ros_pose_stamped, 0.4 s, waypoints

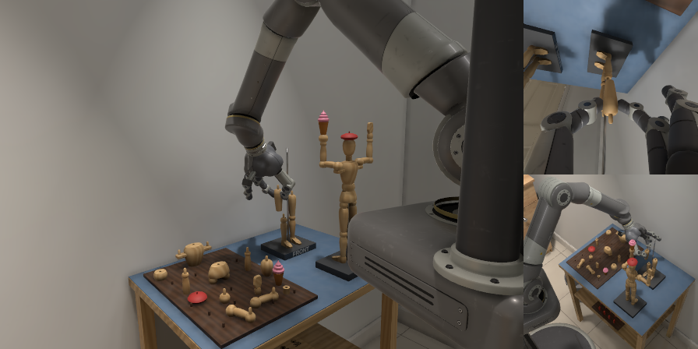R 685 42 197, 33 -47 -82, 85 52 4, 20, tips 0 -23 175, 30 95 177, 0 20 178, -30 98 175. Camera -278 472 454, 91 -36 -19, -37 -93 -3
pose: {position: {x: 0.6854, y: 0.0420, z: 0.1969}, orientation: {x: 0.471, y: 0.829, z: -0.131, w: 0.271}}
gripper: {position: 0.0199}
thumb: {thumb_x: 0.0000, thumb_y: -0.0235, thumb_z: 0.1752}
index: {index_x: 0.0303, index_y: 0.0946, index_z: 0.1766}
middle: {middle_x: 0.0000, middle_y: 0.0197, middle_z: 0.1775}
ring: {ring_x: -0.0303, ring_y: 0.0984, ring_z: 0.1752}

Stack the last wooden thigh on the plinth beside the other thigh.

pose: {position: {x: 0.6910, y: 0.0230, z: 0.1908}, orientation: {x: 0.470, y: 0.830, z: -0.128, w: 0.271}}
gripper: {position: 0.0049}
thumb: {thumb_x: 0.0000, thumb_y: -0.0134, thumb_z: 0.1718}
index: {index_x: 0.0303, index_y: 0.0942, index_z: 0.1767}
middle: {middle_x: 0.0000, middle_y: 0.0037, middle_z: 0.1718}
ring: {ring_x: -0.0303, ring_y: 0.0980, ring_z: 0.1754}
